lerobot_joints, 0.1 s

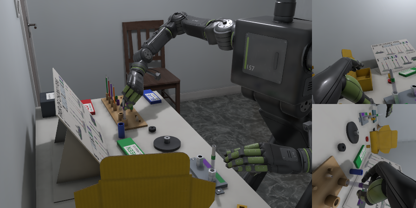R joints 64 95 -85 117 113 -21 -93, 431 -369 95, 64 -14 -75, 21 98 0, 12, tips 15 28 125, 15 65 126, 6 44 74, -10 40 66, -22 39 60. L joints -14 13 23 127 83 -58 -26, 396 199 123, 42 -67 -61, -74 14 -66, 96, tips 15 12 123, 21 -106 124, 4 -106 125, -13 -107 122, -28 -104 102. Torso joints 393. Base. Camera 967 656 600, -51 -76 -40, -83 56 -1
{"right_j1.pos": 63.8, "right_j2.pos": 94.6, "right_j3.pos": -85.2, "right_j4.pos": 116.6, "right_j5.pos": 113.2, "right_j6.pos": -20.5, "right_j7.pos": -92.9, "right_grip.pos": 12, "right_thumb_x.pos": 14.5, "right_thumb_y.pos": 27.9, "right_thumb_z.pos": 124.6, "right_index_x.pos": 15.1, "right_index_y.pos": 65.2, "right_index_z.pos": 125.6, "right_middle_x.pos": 5.8, "right_middle_y.pos": 43.8, "right_middle_z.pos": 74.1, "right_ring_x.pos": -9.6, "right_ring_y.pos": 40.0, "right_ring_z.pos": 65.5, "right_little_x.pos": -21.6, "right_little_y.pos": 39.0, "right_little_z.pos": 59.7, "left_j1.pos": -14.3, "left_j2.pos": 13.2, "left_j3.pos": 23.1, "left_j4.pos": 127.3, "left_j5.pos": 82.8, "left_j6.pos": -57.6, "left_j7.pos": -26.3, "left_grip.pos": 100, "left_thumb_x.pos": 15.0, "left_thumb_y.pos": 12.0, "left_thumb_z.pos": 123.1, "left_index_x.pos": 21.1, "left_index_y.pos": -105.7, "left_index_z.pos": 124.2, "left_middle_x.pos": 4.0, "left_middle_y.pos": -106.2, "left_middle_z.pos": 125.3, "left_ring_x.pos": -12.6, "left_ring_y.pos": -106.9, "left_ring_z.pos": 121.5, "left_little_x.pos": -28.1, "left_little_y.pos": -104.4, "left_little_z.pos": 102.2, "t1.pos": 392.8, "forward.pos": 0.0, "left.pos": 0.0, "turn_left.pos": 0.0}

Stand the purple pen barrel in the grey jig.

{"right_j1.pos": 63.8, "right_j2.pos": 94.4, "right_j3.pos": -85.1, "right_j4.pos": 116.6, "right_j5.pos": 112.6, "right_j6.pos": -20.5, "right_j7.pos": -92.2, "right_grip.pos": 12, "right_thumb_x.pos": 14.7, "right_thumb_y.pos": 27.9, "right_thumb_z.pos": 124.7, "right_index_x.pos": 14.8, "right_index_y.pos": 65.0, "right_index_z.pos": 125.5, "right_middle_x.pos": 5.7, "right_middle_y.pos": 43.9, "right_middle_z.pos": 74.2, "right_ring_x.pos": -9.6, "right_ring_y.pos": 40.0, "right_ring_z.pos": 65.6, "right_little_x.pos": -21.4, "right_little_y.pos": 39.0, "right_little_z.pos": 59.8, "left_j1.pos": -14.3, "left_j2.pos": 13.2, "left_j3.pos": 23.1, "left_j4.pos": 127.3, "left_j5.pos": 82.8, "left_j6.pos": -57.6, "left_j7.pos": -26.3, "left_grip.pos": 100, "left_thumb_x.pos": 15.0, "left_thumb_y.pos": 11.9, "left_thumb_z.pos": 123.1, "left_index_x.pos": 21.1, "left_index_y.pos": -105.6, "left_index_z.pos": 124.2, "left_middle_x.pos": 4.0, "left_middle_y.pos": -106.2, "left_middle_z.pos": 125.3, "left_ring_x.pos": -12.6, "left_ring_y.pos": -106.9, "left_ring_z.pos": 121.5, "left_little_x.pos": -28.2, "left_little_y.pos": -104.4, "left_little_z.pos": 102.2, "t1.pos": 392.8, "forward.pos": 0.0, "left.pos": 0.0, "turn_left.pos": 0.0}
